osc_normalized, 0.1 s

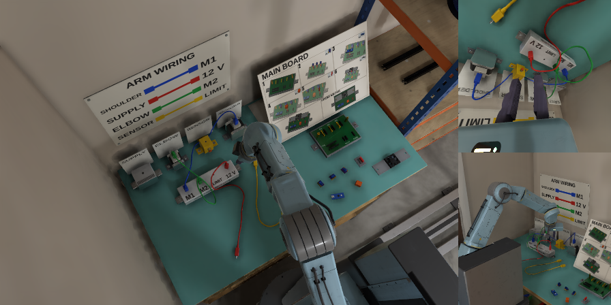R 33 -556 163, 24 -20 -95, 67 74 2, 23. Base. Camera 267 -184 1306, -18 -33 -93, -87 50 -1

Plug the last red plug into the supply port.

[0.017, 0.035, 0.026, 0.019, 0.030, 0.220, 0.37, 0.000, 0.000, 0.000]
